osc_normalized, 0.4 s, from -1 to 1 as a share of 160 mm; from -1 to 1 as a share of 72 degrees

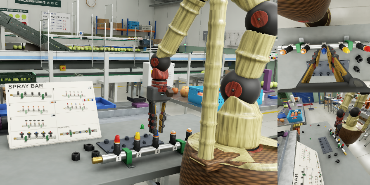R 341 115 980, 0 0 -100, 1 100 0, 25. Base. Camera -601 763 1337, 85 -50 -18, -50 -87 4

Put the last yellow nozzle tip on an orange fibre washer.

[0.010, -0.292, 0.198, 0.000, 0.000, 0.000, 0.54, 0.000, 0.000, 0.000]
